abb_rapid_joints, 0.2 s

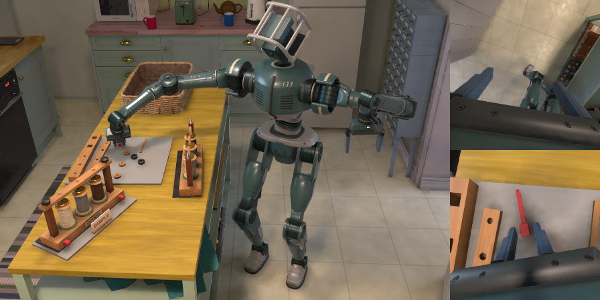R joints 89 60 -113 45 -99 87 121, 412 -674 27, -36 -36 -86, -71 71 0, 30. L joints 114 97 -87 120 -79 115 -126, 289 441 219, 0 1 -100, 48 -87 -1, 110. Torso joints 409. Base. Camera 1911 735 1179, -75 -41 -52, -47 88 -3
T_ROB_R: MoveAbsJ [88.5,60.4,-113.5,44.5,-99.3,87.2,121.3], vmax, fine, tool0;
T_ROB_R: g_MoveTo 30.1;
T_ROB_L: MoveAbsJ [114.3,96.6,-87.2,119.8,-78.9,114.7,-125.5], vmax, fine, tool0;
T_ROB_L: g_MoveTo 110.0;
Set_torso [409.1];
Set_base [0.0,0.0,0.0];

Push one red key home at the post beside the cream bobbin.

T_ROB_R: MoveAbsJ [88.5,60.5,-113.4,44.5,-99.2,87.1,121.2], vmax, fine, tool0;
Set_base [0.1,0.0,0.0];
